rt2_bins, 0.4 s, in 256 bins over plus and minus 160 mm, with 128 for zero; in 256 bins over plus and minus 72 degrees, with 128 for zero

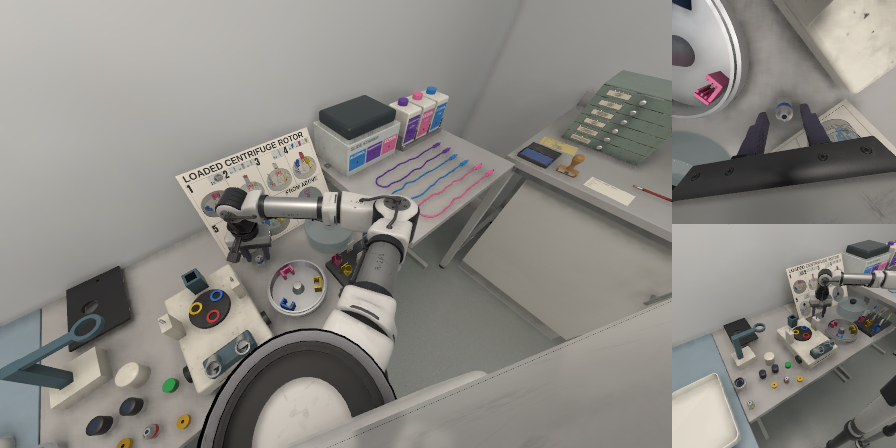R 675 90 834, 0 0 -100, 16 99 0, 44. Base. Head -17 50. Camera 243 -23 1447, 61 -19 -77, -30 -95 0

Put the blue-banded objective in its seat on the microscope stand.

0 128 128 114 128 128 128 152 128 128 128 128 128
